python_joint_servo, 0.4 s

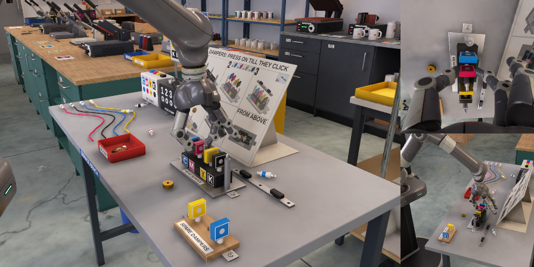R joints -33 30 -6 96 -13 60 -14, 573 281 963, 5 2 -100, 91 41 6, 28, tips 0 -27 174, 30 94 176, 0 25 177, -30 103 173. Torso joints 734. Camera 463 -561 1332, 12 92 -37, 99 -14 -2
arm.servo_j([-0.581, 0.522, -0.101, 1.673, -0.222, 1.044, -0.243])
arm.gripper.move(0.028)
arm.move_thumb(0.000, -0.027, 0.174)
arm.move_index(0.030, 0.094, 0.176)
arm.move_middle(0.000, 0.025, 0.177)
arm.move_ring(-0.030, 0.103, 0.173)
torso.move(0.734)

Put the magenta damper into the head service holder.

arm.servo_j([-0.581, 0.517, -0.101, 1.672, -0.227, 1.055, -0.245])
arm.gripper.move(0.013)
arm.move_thumb(0.000, 0.011, 0.156)
arm.move_middle(0.000, -0.031, 0.143)
arm.move_ring(-0.030, 0.108, 0.170)
